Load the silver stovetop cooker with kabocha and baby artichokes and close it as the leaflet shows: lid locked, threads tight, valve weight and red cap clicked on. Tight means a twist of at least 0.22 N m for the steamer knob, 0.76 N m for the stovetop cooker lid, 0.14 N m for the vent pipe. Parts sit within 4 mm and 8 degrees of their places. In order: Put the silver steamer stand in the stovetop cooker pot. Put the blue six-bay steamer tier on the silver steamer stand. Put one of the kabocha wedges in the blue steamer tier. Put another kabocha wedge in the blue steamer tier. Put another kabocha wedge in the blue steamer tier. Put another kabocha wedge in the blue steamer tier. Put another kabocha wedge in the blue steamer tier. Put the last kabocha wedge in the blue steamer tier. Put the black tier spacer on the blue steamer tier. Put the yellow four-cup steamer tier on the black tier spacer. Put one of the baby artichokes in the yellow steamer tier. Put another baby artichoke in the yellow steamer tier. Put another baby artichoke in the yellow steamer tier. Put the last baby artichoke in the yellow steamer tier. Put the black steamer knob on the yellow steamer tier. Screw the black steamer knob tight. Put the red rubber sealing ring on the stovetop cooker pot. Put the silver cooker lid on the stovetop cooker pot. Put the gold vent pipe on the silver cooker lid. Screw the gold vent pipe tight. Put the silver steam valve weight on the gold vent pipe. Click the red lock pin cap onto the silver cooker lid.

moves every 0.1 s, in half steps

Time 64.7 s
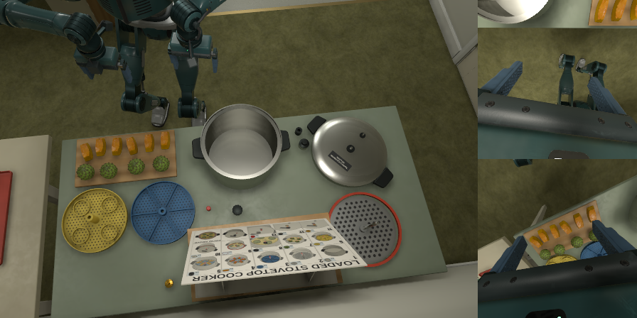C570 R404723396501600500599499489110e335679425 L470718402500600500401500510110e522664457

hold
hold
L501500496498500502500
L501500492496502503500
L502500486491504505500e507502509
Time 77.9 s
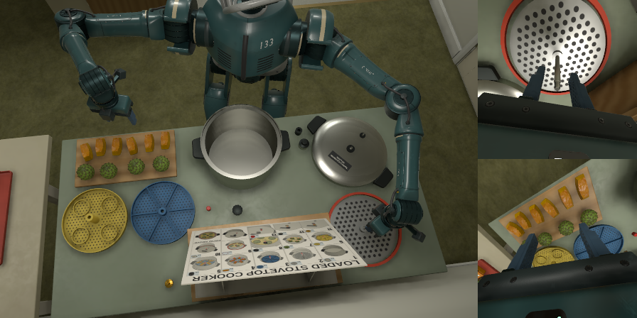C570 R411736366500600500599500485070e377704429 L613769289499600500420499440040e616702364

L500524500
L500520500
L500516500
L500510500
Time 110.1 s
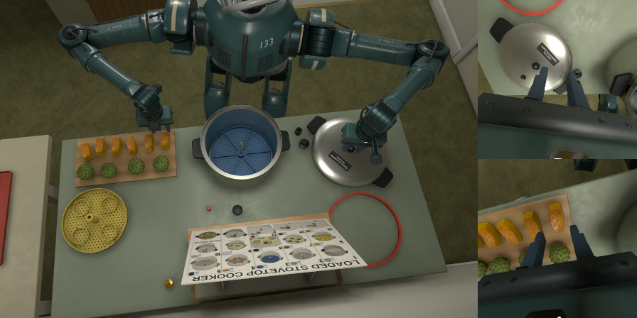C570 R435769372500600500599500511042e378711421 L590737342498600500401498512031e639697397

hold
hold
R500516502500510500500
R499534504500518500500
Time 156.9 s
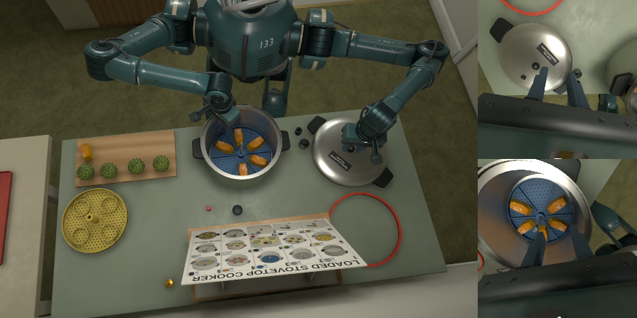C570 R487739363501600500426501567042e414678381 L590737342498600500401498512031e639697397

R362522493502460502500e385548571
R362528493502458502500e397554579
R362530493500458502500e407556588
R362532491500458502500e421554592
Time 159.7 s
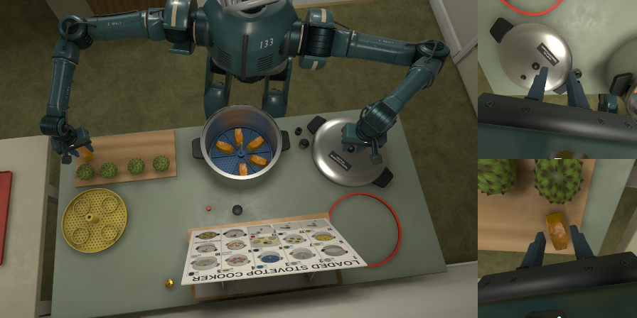C570 R363785357500600499409500460042e377710429 L590737342498600500401498512031e639697397

R502524500
R500514500
hold
hold
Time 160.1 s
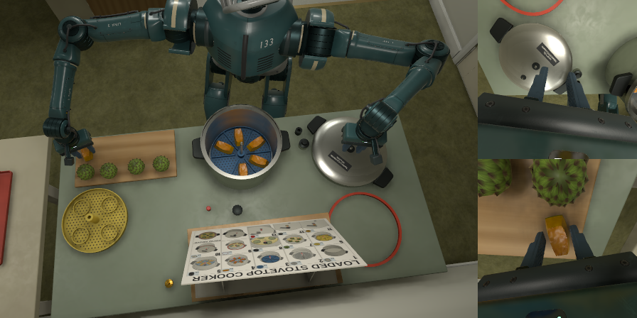C570 R363788357500600499409500460042e377711428 L590737342498600500401498512031e639697397

R500500500
R500500500500500500479
hold
hold
hold
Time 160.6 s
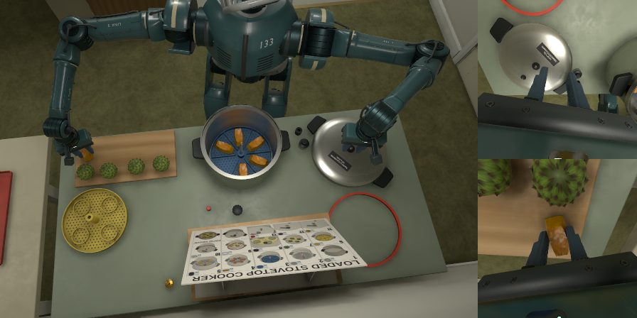C570 R363788357500600499409500460030e377711428 L590737342498600500401498512031e639697397

hold
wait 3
R500476500
R502452500
R514422500500498500500
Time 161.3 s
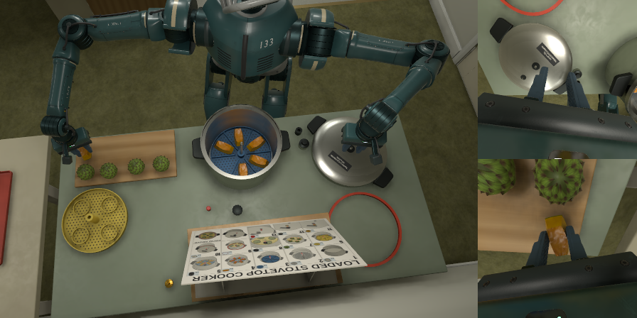C570 R363783357500600499409500460030e377710430 L590737342498600500401498512031e639697397

R533404496500492500500
R563400494500482500500
R592410492502470500500
R610422491502456500500
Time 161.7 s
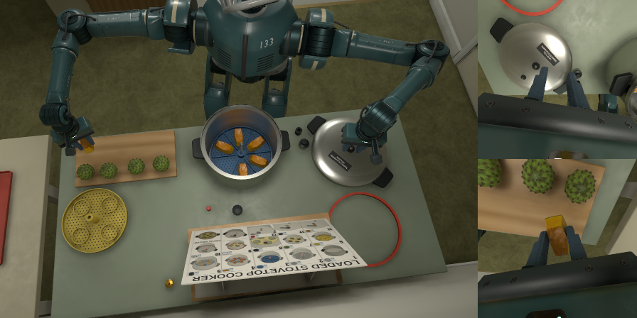C570 R375763356500600498414499448030e376708432 L590737342498600500401498512031e639697397

R618432490502448500500
R624442491502442500500e507472467
R628448491502440498500
R629452489500442498500
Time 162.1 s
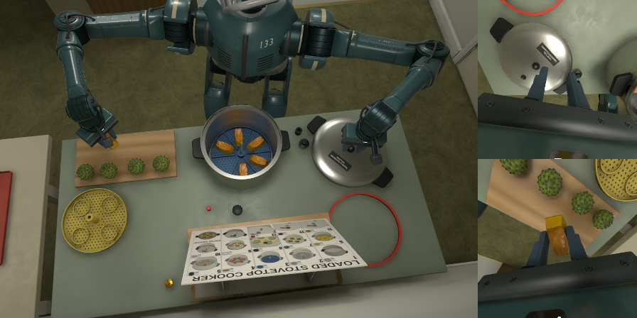C570 R401750354499600499442499419030e378703425 L590737342498600500401498512031e639697397

R633456490500442498500
R633460490500440500500
R635464488502440500500
R635468488502440498500e544460415
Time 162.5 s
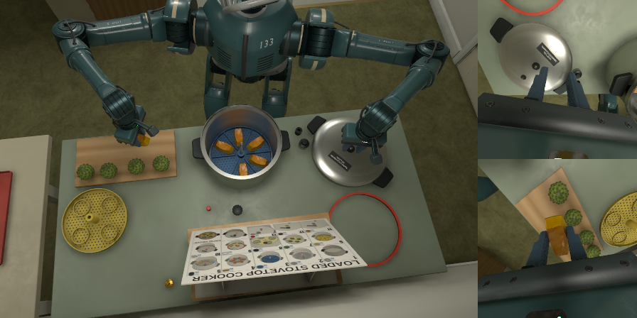C570 R429741352499600499481499402030e383696410 L590737342498600500401498512031e639697397

R635472490502442498500e554458414
R635474490500442498500e564460414
R637478488500442498500e572466415
R637484488500442498500e582474414
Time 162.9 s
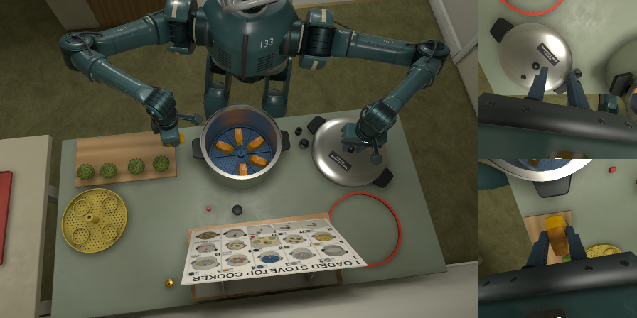C570 R457735349500600500524500403030e396688392 L590737342498600500401498512031e639697397

R637492488500446498500e590480419
R631506487500456498500e595488426
R620522490500468500500
R592544492498480500500
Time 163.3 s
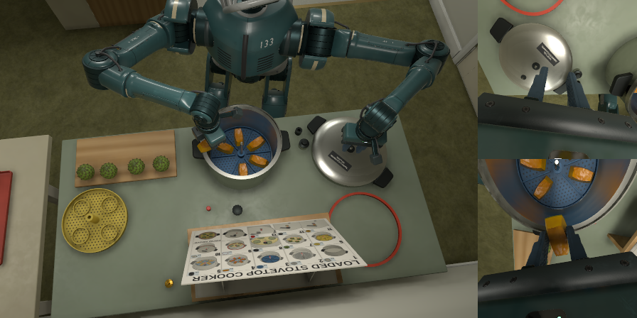C570 R485736347500600500555501416030e416685376 L590737342498600500401498512031e639697397

R559562494498490498500
R527578496
R506588497
R500588500500500500500
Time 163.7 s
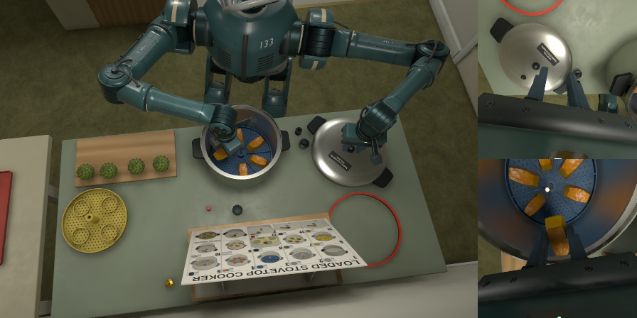C570 R493752346500600500558500419030e422692370 L590737342498600500401498512031e639697397

R500582500
R500566500e501524494
R498544500
R500520500
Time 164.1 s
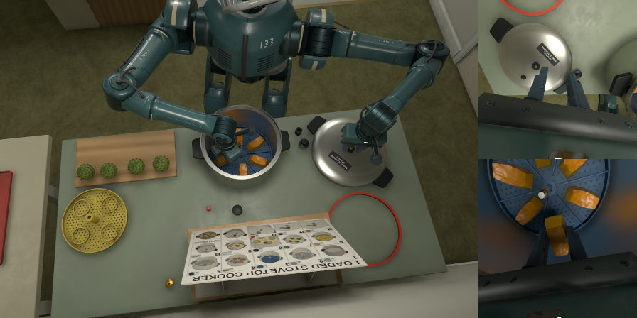C570 R493766346500600500558500419030e423698368 L590737342498600500401498512031e639697397

R500506500
hold
hold
hold
R500516500
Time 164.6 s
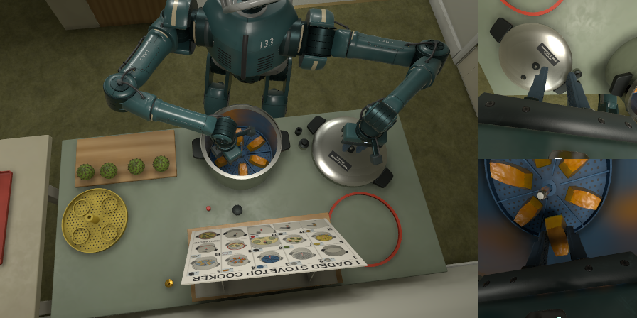C570 R493767346500600500558500419030e423699368 L590737342498600500401498512031e639697397

R502536500
R502556500500498500500
R500564500
R500554500
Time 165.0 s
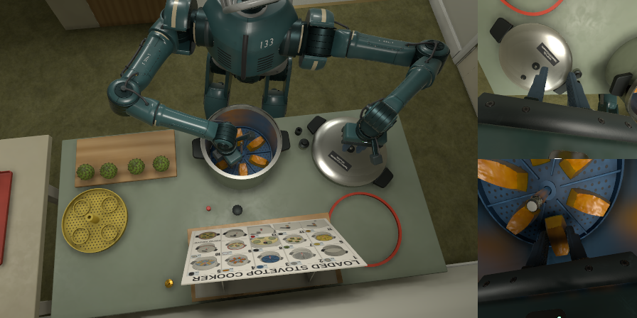C570 R493777346500600500559500419030e424704367 L590737342498600500401498512031e639697397

R500538500498500498500
R500522500
R500514500
hold
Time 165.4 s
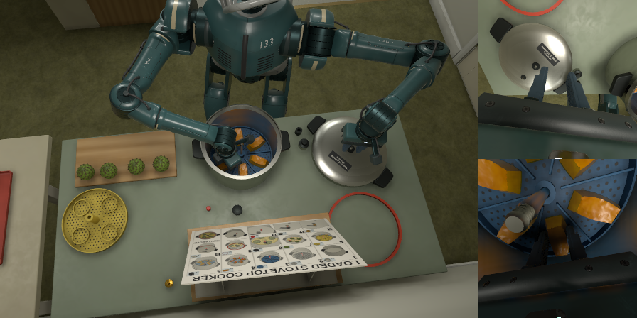C570 R493783346501600499559499419030e424708367 L590737342498600500401498512031e639697397

R500502500500500500510
R500500500500500500508
hold
hold
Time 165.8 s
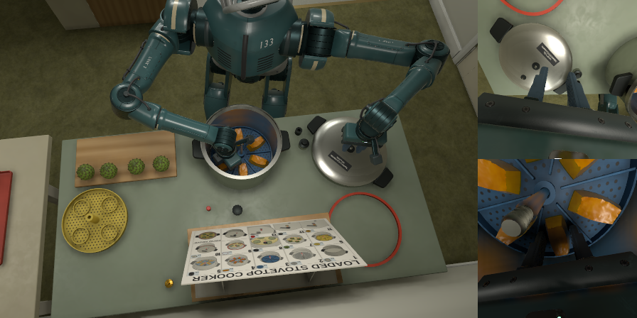C570 R493783346501600499559499419040e424708367 L590737342498600500401498512031e639697397

hold
hold
hold
hold
R500476500
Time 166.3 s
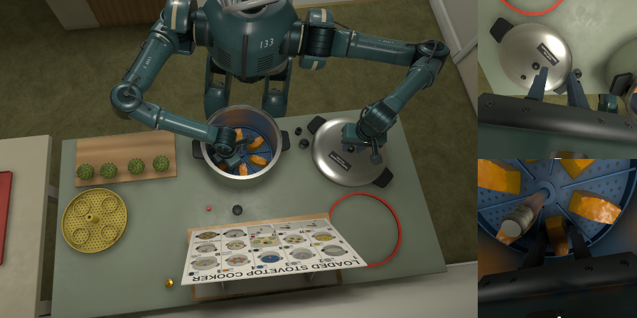C570 R493783346501600500559499419038e424708367 L590737342498600500401498512031e639697397

R500450500
R500420500
R500402500
R500390500
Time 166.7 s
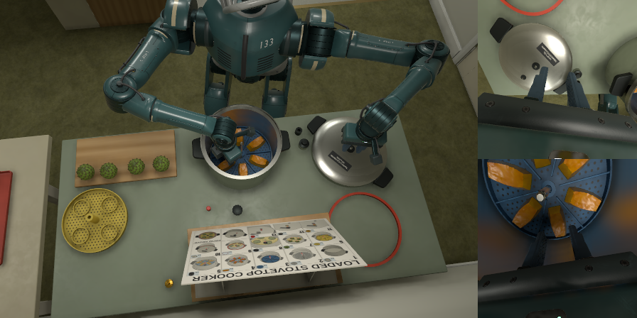C570 R493765346501600499559499419038e422700368 L590737342498600500401498512031e639697397

R498390502e498440514
R494388501
R483392504
R454404510
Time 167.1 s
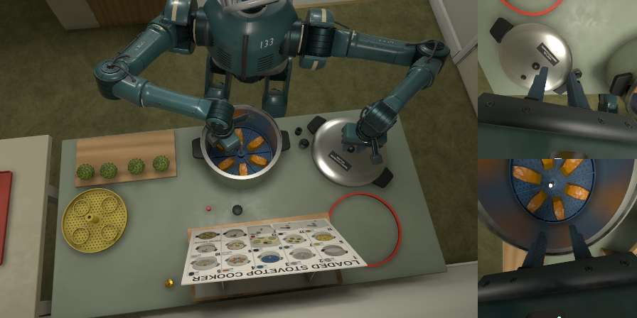C570 R491742347501600499559499419038e420689372 L590737342498600500401498512031e639697397

R423422518502500502500
R392446524
R373468529e403502578
R364486532e399516589
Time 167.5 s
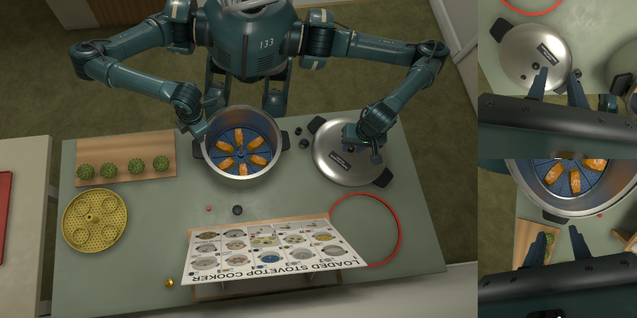C570 R467731353501600499559499419038e404686385 L590737342498600500401498512031e639697397

R362498532e407528594
R361506530e416538600
R361512532e428542603
R362516532e439546605
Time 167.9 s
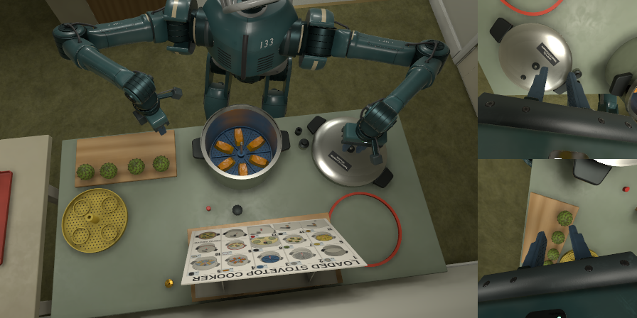C570 R438732359501600499559499420038e385693406 L590737342498600500401498512031e639697397

R367518530e454544601
R381518528502500502500e468538588
R400516523
R427512516
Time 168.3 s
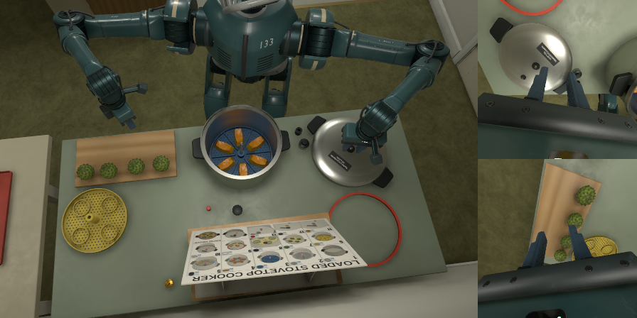C570 R415736365501600500559499420038e378701425 L590737342498600500401498512031e639697397

R452510510
R477504505
R492502501
hold
hold
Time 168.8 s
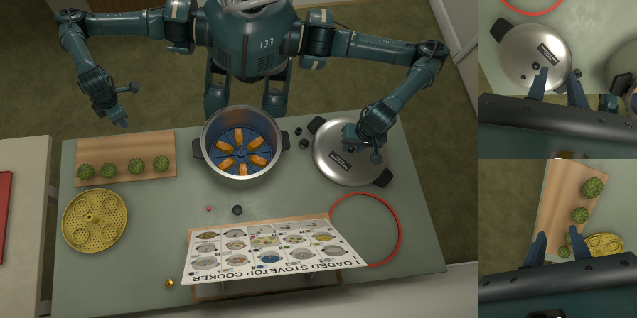C570 R411736366500600500559500420038e377703429 L590737342498600500401498512031e639697397

hold
B501495508
B502487522
B503479537
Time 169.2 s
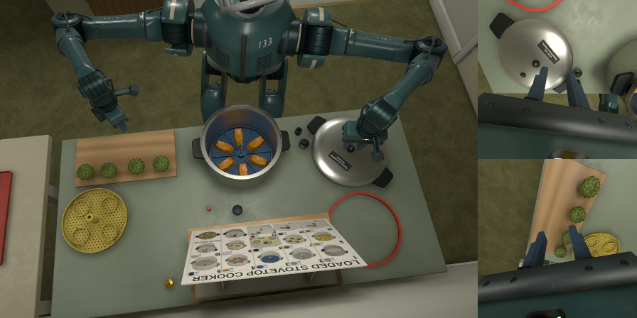C570 R411736362500600500563500422038e375703426 L590737345498600500400498508031e638697400

B504474548
B506471553
B506471553
B505473547
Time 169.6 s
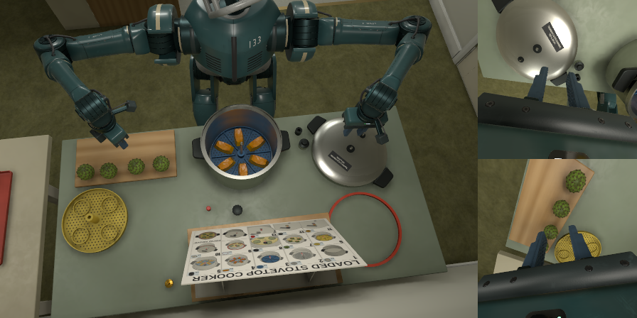C570 R412737346500600500574500432038e367703405 L592737357498600500400498492031e631697419

B503479537
B502488523
hold
hold
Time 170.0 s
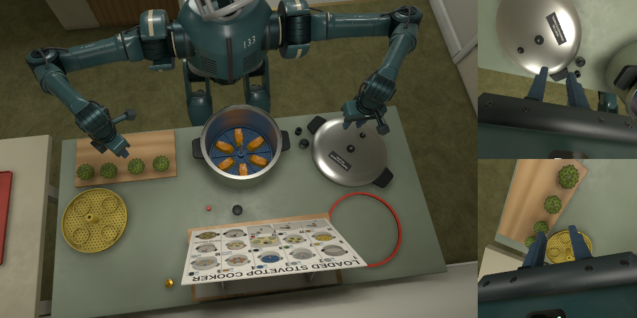C570 R413736340500600500577500437038e365703393 L592737361498600499401498487031e626697428

hold
hold
hold
hold
L487510508502500500510
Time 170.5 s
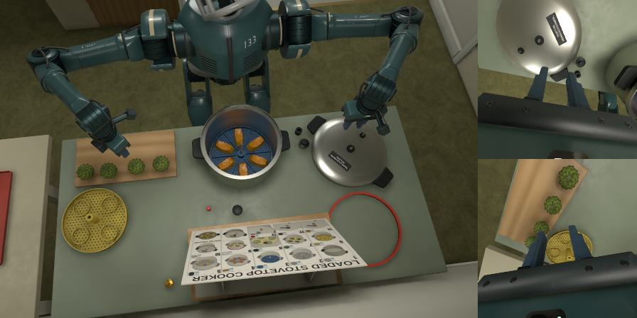C570 R413736341500600500577500437038e365703394 L593737361498600499401498487031e627697427

L474524517504498501500
L458546529512492502500
L445566537522486503500
L434580544529482506500
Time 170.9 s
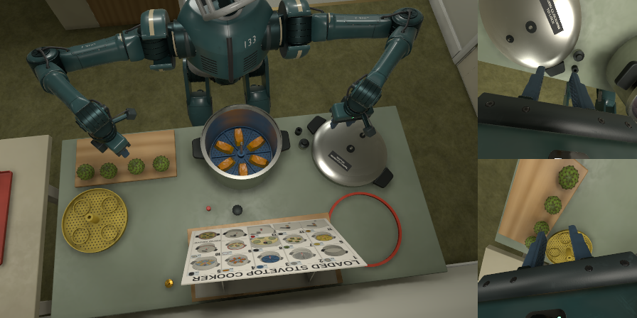C570 R413736341500600500577500437038e365703394 L584746367497600508402499481041e626698425

L429586549535480509500
L429588551535480511500
L431582547533480510500
L440570538525484509500
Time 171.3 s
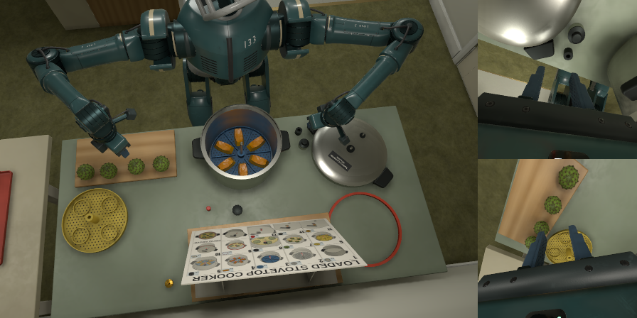C570 R413736341500600500577500437038e365703394 L569764377488594532406499467041e624698415

L452558530517490506500e496528467
L467542520508494503500
L478528511504496503500
L489512505
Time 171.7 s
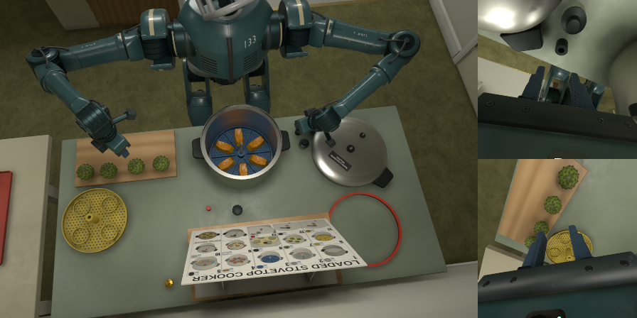C570 R413736341500600500577500437038e365703394 L561774382484591539408500462041e623703409

hold
hold
hold
L500518500
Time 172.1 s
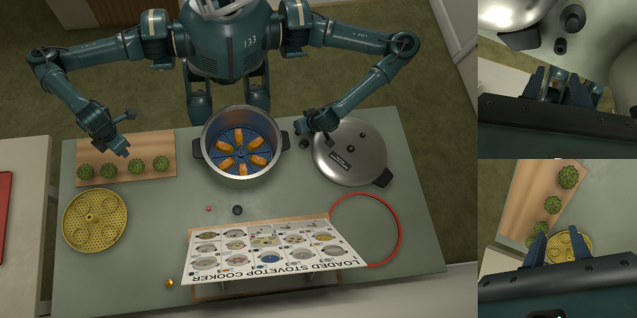C570 R413736341500600500577500437038e365703394 L561774382483591539408500462041e623703409

L502540500498500500500
L502560500
L500566500
L500556498e498526488
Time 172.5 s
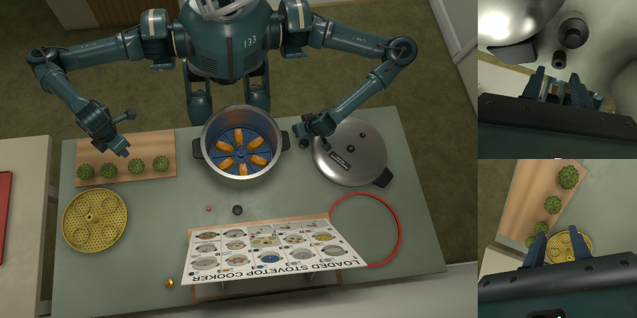C570 R413736341500600500577500437038e365703394 L561786382483591539408500462041e623706406

L500540498e497526492
L500524500e499514496
L500514500
hold
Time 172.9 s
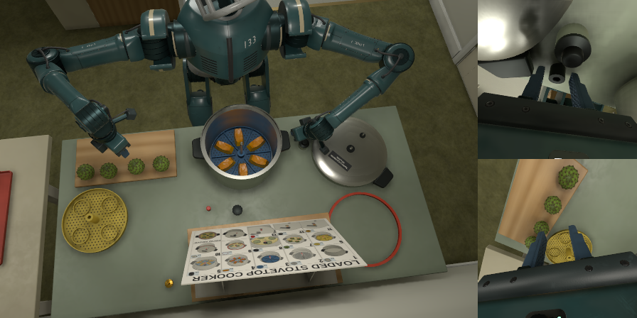C570 R413736341500600500577500437038e365703394 L561792382484591538408500461041e622710405

L500502500
L500500500500500500473
hold
hold
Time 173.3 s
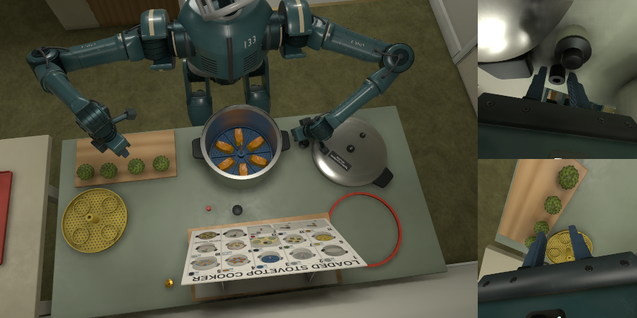C570 R413736341500600500577500437038e365703394 L561792382484591538408500461030e622710405

hold
hold
hold
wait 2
L500478500
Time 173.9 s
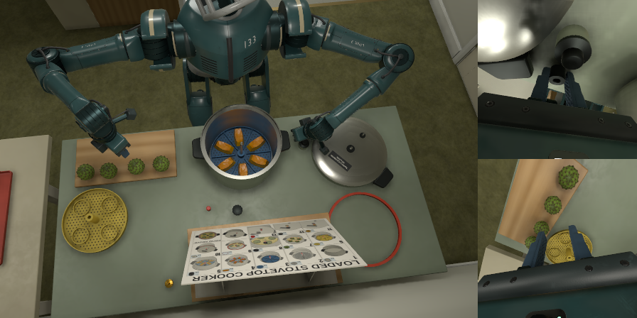C570 R413736341500600500577500437038e365703394 L561792382484591538408500461025e622710405

L500454500
L498424500500502500500
L496400499
L487384494500508500500
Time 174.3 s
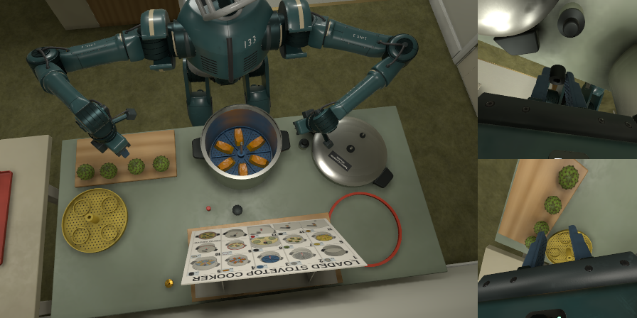C570 R413736341500600500577500437038e365703394 L560774382484591538407499463025e624706409

L473378488502516500500e489450480
L454380480502522500500e469440447
L437388471502524500500e451434427
L420404463502526500500
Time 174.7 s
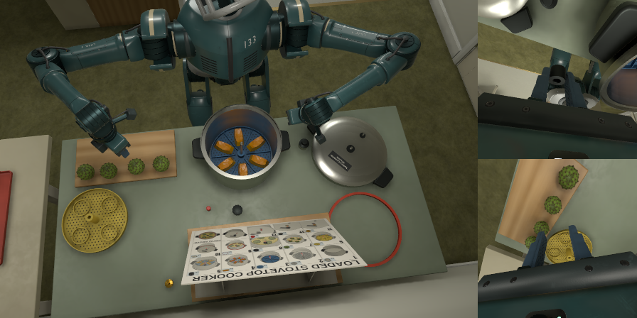C570 R413736341500600500577500437038e365703394 L550749377490591540403499478025e618694400

L409416457500526500500
L398432452500526500500
L392446449500526500500e393456409
L386464446502526500500e382468415
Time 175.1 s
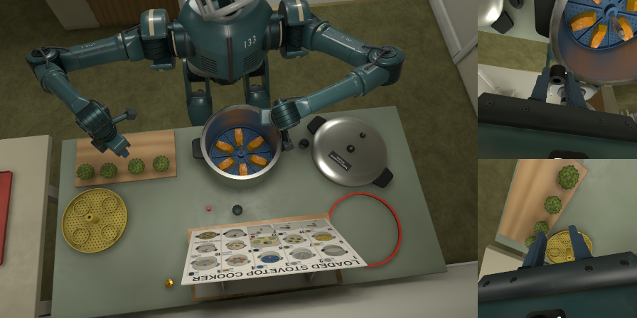C570 R413736341500600500577500437038e365703394 L528736367498591542400499497025e599684381

L384482446500526502500e379482425
L394510449500522502500e386502436
L409534457500516502500
L440558470500510502500
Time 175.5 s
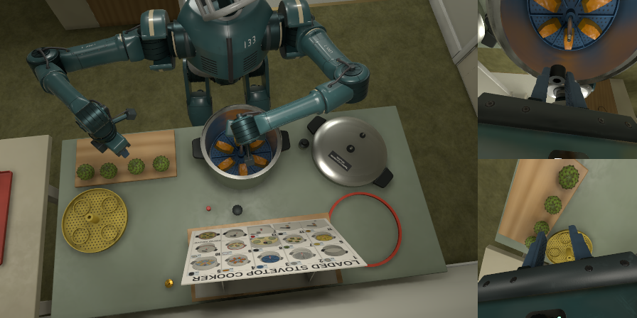C570 R413736341500600500577500437038e365703394 L507739357504590542401499512025e575683367

L466572481498506502500
L487564492
L496544497
L500522500500500500500
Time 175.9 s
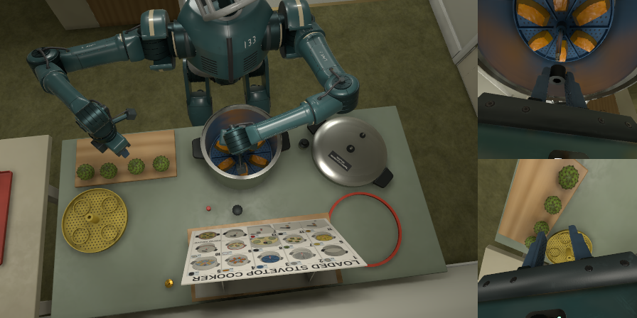C570 R413736341500600500577500437038e365703394 L505750356504591542401498513025e570690363

hold
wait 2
L502502500
L502506498
L504510499e500498500
